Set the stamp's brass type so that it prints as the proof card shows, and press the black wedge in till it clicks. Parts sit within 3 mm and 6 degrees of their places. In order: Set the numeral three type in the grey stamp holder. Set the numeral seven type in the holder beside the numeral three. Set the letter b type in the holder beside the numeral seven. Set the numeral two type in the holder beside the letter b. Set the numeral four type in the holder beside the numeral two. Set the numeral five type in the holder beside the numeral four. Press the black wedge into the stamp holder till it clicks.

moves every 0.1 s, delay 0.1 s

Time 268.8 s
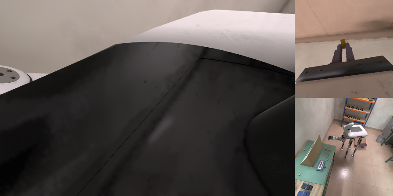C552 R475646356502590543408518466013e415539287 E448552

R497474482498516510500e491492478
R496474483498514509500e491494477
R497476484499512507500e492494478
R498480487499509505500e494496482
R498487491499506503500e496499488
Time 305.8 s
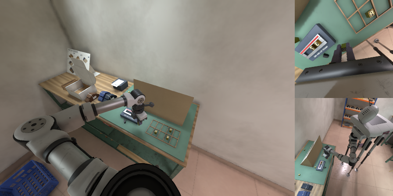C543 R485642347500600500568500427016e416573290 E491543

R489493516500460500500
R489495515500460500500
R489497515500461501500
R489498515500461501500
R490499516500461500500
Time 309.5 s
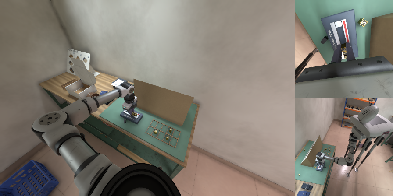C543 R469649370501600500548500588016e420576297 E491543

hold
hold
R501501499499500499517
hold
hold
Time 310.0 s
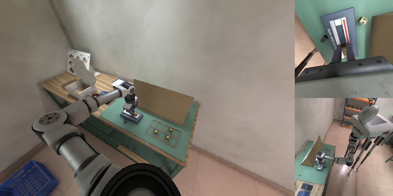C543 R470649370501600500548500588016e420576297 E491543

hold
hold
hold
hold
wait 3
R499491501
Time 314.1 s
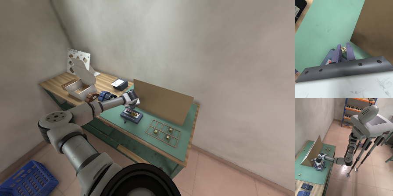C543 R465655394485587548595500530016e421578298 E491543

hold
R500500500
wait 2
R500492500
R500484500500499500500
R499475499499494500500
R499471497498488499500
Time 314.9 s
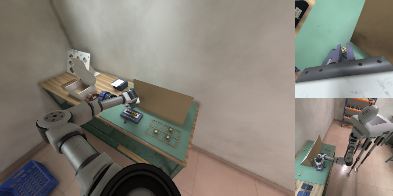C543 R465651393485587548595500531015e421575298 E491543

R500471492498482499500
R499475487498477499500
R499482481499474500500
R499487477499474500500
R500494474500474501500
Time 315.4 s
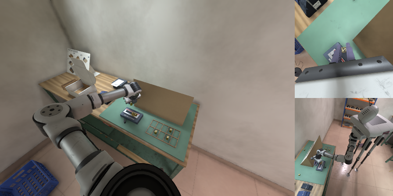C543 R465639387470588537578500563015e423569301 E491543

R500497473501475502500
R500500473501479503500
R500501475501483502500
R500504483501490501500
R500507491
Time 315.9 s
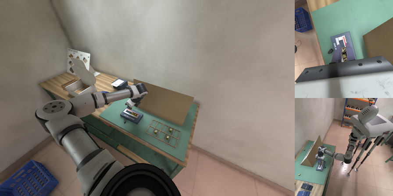C543 R465638374457587525550500587015e424568302 E491543

R500506497
R500504499
hold
hold
hold
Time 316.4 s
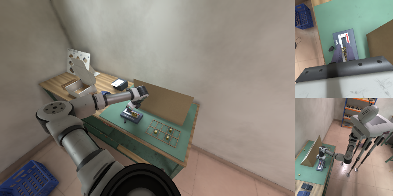C543 R465640373456586525549500587015e424569302 E491543

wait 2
R500503500
R501506500499499499500
R501510500
R501512500
R500511500
R500508500
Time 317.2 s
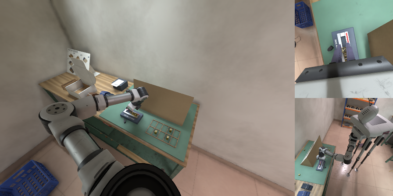C543 R465644373457587523548500588015e424572303 E491543

R501507499
R501507499
R501507499
R501505500
R501503500
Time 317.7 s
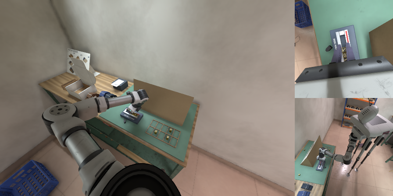C543 R465648372457587523548500588015e424574303 E491543

R501501500
hold
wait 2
R500501499500501500517
hold
hold
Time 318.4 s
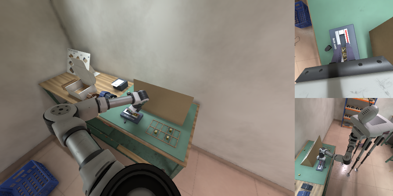C543 R466648372457587524549500587015e424574303 E491543

hold
hold
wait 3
R499491501
R496483503500499499500
R483481512500497496500
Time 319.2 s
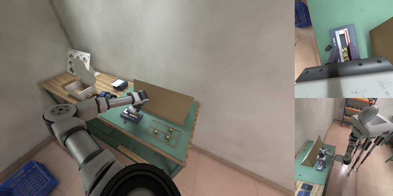C543 R465647372457587524549500587032e424572302 E491543

R469486520499494492500
R458493527498490488500
R455498530497487484500
R456501534497485482500
R462501537496484483500
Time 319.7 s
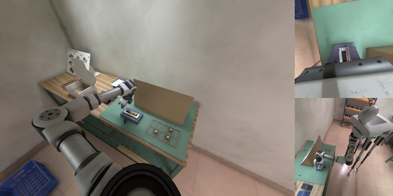C543 R448642384472595515534495594032e421575298 E491543

R476501542495484484500
R489501547495485485500
R505501546496488488500
R515502540496490491500
R517504528497493495500
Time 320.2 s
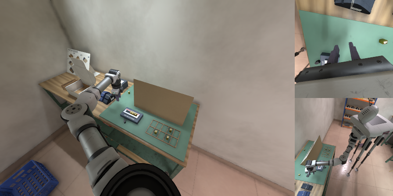C543 R440642406496600502508498600032e438581317 E491543

R511507516499496497500
R505506507
hold
hold
hold
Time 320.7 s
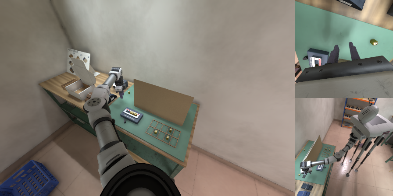C543 R444645412500600500503500600032e445583322 E491543

hold
B508503496
B521509489
B537515480
B547519475
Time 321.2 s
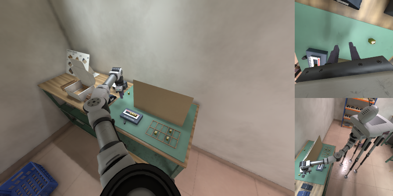C543 R444644413500600501503499600032e444583325 E491543

R499502501 B549519474
B542516478
B528511485
hold
hold
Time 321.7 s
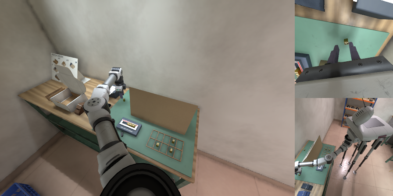C543 R444645412500600500503500600032e445582321 E491543

hold
hold
hold
hold
hold
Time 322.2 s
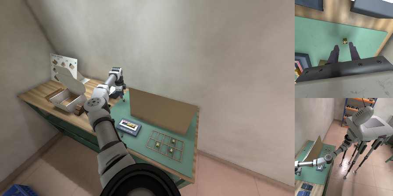C543 R444645412500600500503500600032e445582322 E491543

hold
hold
R500509502
R500517503
R501522502
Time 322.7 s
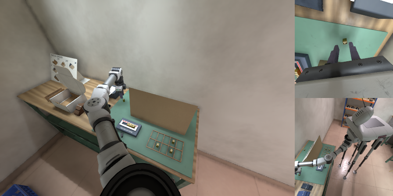C543 R444647412500600500503500600032e446584323 E491543

R500520501
R500517500
R499513500500500500481
R499508500
R500505500
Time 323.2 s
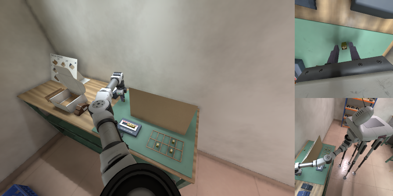C543 R444655413500600500503500600032e447588323 E491543

hold
hold
R500500500500500500490
hold
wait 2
R500492500
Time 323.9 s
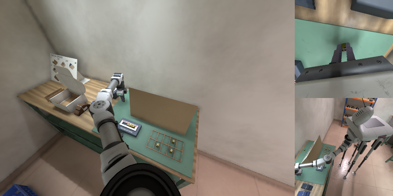C543 R444656413500600500503500600016e447588323 E491543

R500482499500501500500
R500468494500502500500
R499461487500503500500
R498466471500505500500
R499478455499507500500
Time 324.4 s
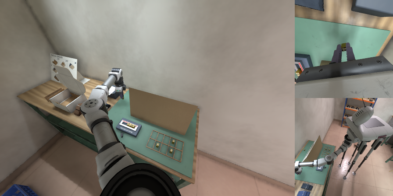C543 R444642407499600501508499600016e438581317 E491543

R499490445499508499500
R500495444499509499500
R501499443499510499500
R504500444499510499500
R508501444499510499500
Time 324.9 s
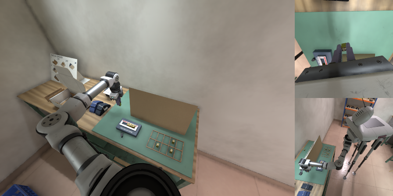C543 R444639379499600500523500597016e418579293 E491543

R513500446499510499500e479503459
R521500448499509499500e484503464
R528500452500508499500e489504471
R531501459500507500500
R529503466499505500500
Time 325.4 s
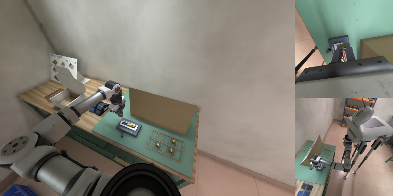C543 R455638354499600501538499593016e410579276 E491543

R520506478499503499500
R511507489
R504505496
R502503499
hold
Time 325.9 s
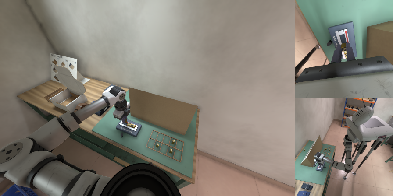C543 R461641348500600500540500592016e409580274 E491543

hold
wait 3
R500502499500500501500
R501504498501500501500
R501508498
R501511499
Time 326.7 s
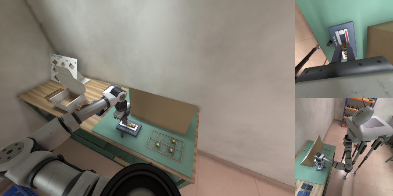C543 R461642347499600501540500592016e409581274 E491543

R500511499
R500508500
R500507500
R501507500
R502507499
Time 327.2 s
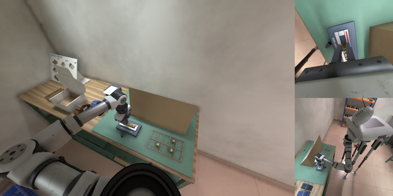C543 R461647347499600501540499592016e409583274 E491543

R501505499
R501503499
hold
hold
R500501500500500500517
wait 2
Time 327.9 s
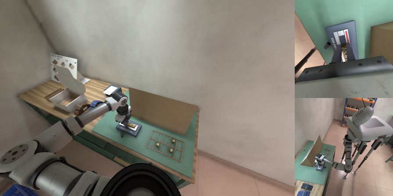C543 R462649347499600501540499592016e409584274 E491543

hold
hold
R500500500
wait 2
R500491500
R500480500
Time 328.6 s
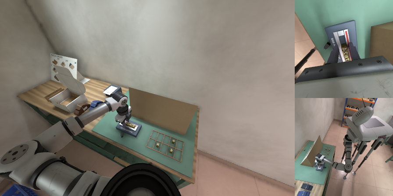C543 R462648347499600501540499592033e409584274 E491543

R500465500
R500454500500499500500
R500443501500498500500
R500437501500497500500e503471503
R500434501499497500500
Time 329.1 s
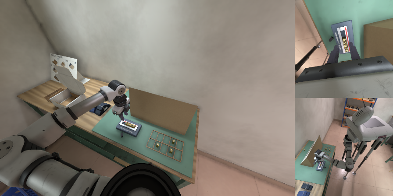C543 R462624347499600501538499593033e409571274 E491543

R501434501499496500500
R505435503500496500500e510454503
R511438508500496499500e515450507
R525448517500496499500
R539460526500496500500
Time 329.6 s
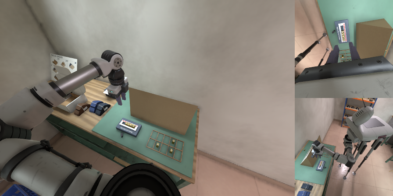C543 R466592350500600501532499595033e415550278 E491543

R549474533500496500500e530485551
R553485536499495500500e534492555
R554494537500495500500e537494552
R555499537500495500500
R555504537501495500500
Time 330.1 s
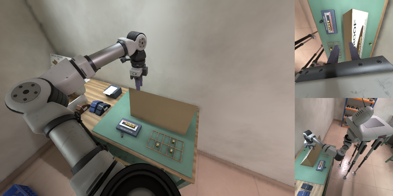C543 R493585367500600500524500597033e433544303 E491543

R554510537501495500500
R552517536501495500500
R551524535500496500500
R548532533500496500500
R544540531501496500500
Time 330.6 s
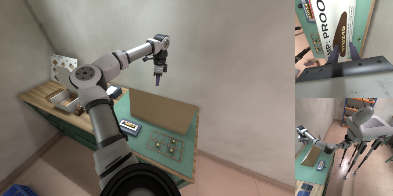C543 R520593385500600499516501599033e457547323 E491543

R538547528501495500500
R534552525501496500500
R530557522501496500500
R525555519501497500500
R515537512
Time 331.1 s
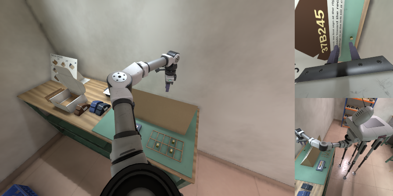C543 R537619397500600499509501600033e475561333 E491543

R505516505
hold
hold
hold
hold
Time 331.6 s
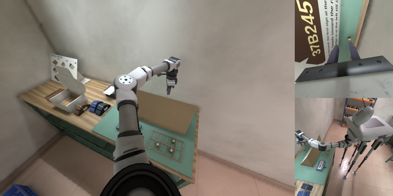C543 R538623399500600500508500600033e476563334 E491543

hold
Re504484498
Re507472495
R500498501e511467494
Re513470493
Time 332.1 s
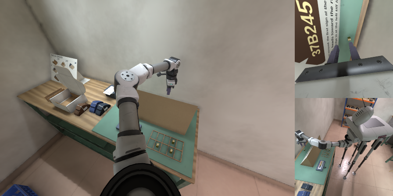C543 R539623399500600500509500600033e479554333 E491543

Re514472493
Re516474493
Re517475492
R500499500e519476492
Re519479492
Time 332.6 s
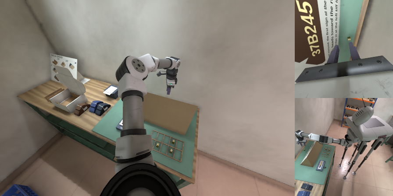C543 R539623399500600500509500600033e487541329 E491543

hold
hold
hold
R510523507500499500500e503524511
R519545513500498500500e506549521
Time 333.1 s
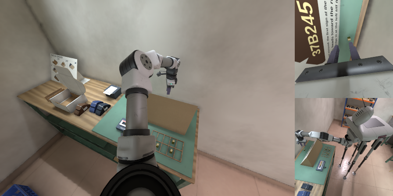C543 R540625400500600500508500600033e490541329 E491543

R520555514500498500500e507558522
R514546511500498500500e506549515
R508531505e505531508
R503519501e502515503
R500509501
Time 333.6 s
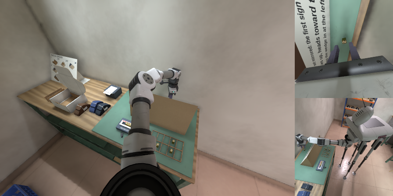C543 R546645404500600499506501600033e493561336 E491543

R499505500
hold
R500500500
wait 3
R500506500500499500500
R500513500
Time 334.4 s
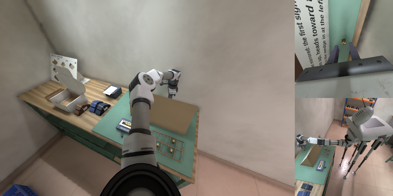C543 R546646404500600500505500600033e493562336 E491543

R500518500500499500500
R499519500
R499517499
R500513500500500500481
R501508500
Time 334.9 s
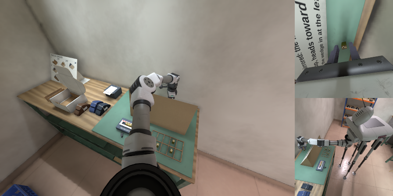C543 R546654404500600500504500600033e494567337 E491543

R500505500
hold
R500501500
R500501500500500500492
hold
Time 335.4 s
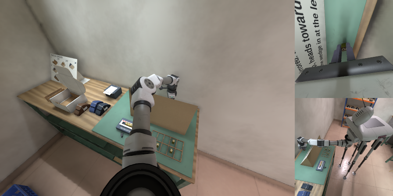C543 R546656404500600500504500600016e494568337 E491543

hold
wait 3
R500492500
R500481500
R498464499
R494452496500501500500
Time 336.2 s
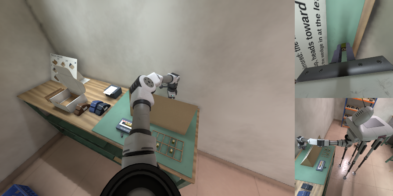C543 R546649404500600500504500600015e493563336 E491543

R487443492500502500500
R481440487500503500500e469467488
R476439484499503500500e462474487
R473440483499503500500e459481486
R472441482499504500500e458490486
